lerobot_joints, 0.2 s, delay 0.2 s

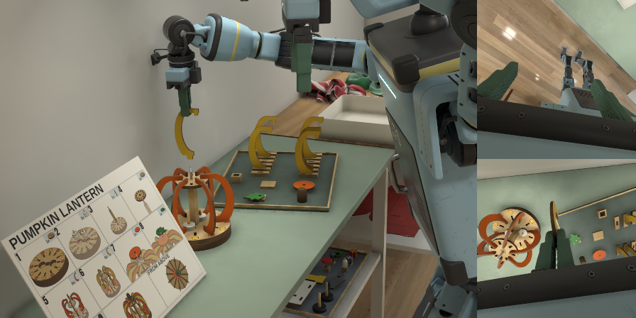R joints 98 47 -65 68 -102 107 -144, 564 -414 262, -1 0 -100, -30 -95 0, 5. L joints 6 135 45 104 -38 102 -138, 322 288 531, 0 0 -100, 0 -100 0, 110. Torso joints 486. Base. Camera 407 1362 812, 1 -93 -36, -100 0 -5
{"right_j1.pos": 98.0, "right_j2.pos": 47.2, "right_j3.pos": -65.0, "right_j4.pos": 67.9, "right_j5.pos": -101.8, "right_j6.pos": 107.0, "right_j7.pos": -144.3, "right_grip.pos": 4, "left_j1.pos": 6.2, "left_j2.pos": 135.3, "left_j3.pos": 44.9, "left_j4.pos": 103.7, "left_j5.pos": -38.1, "left_j6.pos": 101.8, "left_j7.pos": -138.2, "left_grip.pos": 100, "t1.pos": 485.8, "forward.pos": 0.0, "left.pos": 0.0, "turn_left.pos": 0.0}

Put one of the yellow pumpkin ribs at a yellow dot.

{"right_j1.pos": 101.5, "right_j2.pos": 29.6, "right_j3.pos": -67.6, "right_j4.pos": 50.7, "right_j5.pos": -105.7, "right_j6.pos": 104.4, "right_j7.pos": -138.7, "right_grip.pos": 0, "left_j1.pos": 6.2, "left_j2.pos": 135.2, "left_j3.pos": 44.9, "left_j4.pos": 103.7, "left_j5.pos": -38.0, "left_j6.pos": 101.8, "left_j7.pos": -138.2, "left_grip.pos": 100, "t1.pos": 485.8, "forward.pos": -0.1, "left.pos": -0.1, "turn_left.pos": 0.0}
